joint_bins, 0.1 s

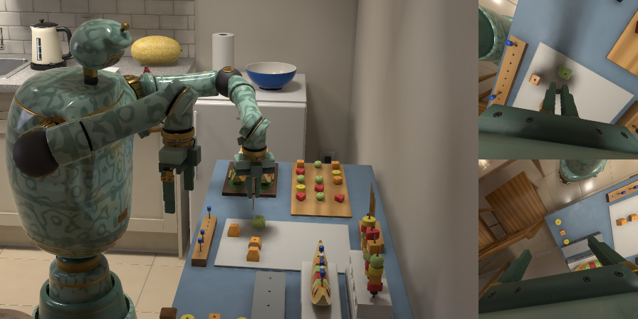R joints 136 62 -104 102 157 -130 88, 454 -344 1129, 0 0 -100, 0 100 0, 110. L joints 106 30 -105 97 125 -101 31, 499 150 925, -3 10 -99, 91 41 1, 11. Torso joints 285. Base. Camera 901 -1559 1721, -23 90 -37, 97 25 1

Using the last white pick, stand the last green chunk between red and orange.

128 128 128 128 128 128 128 255 125 127 128 124 126 128 125 18 128 128 128 128
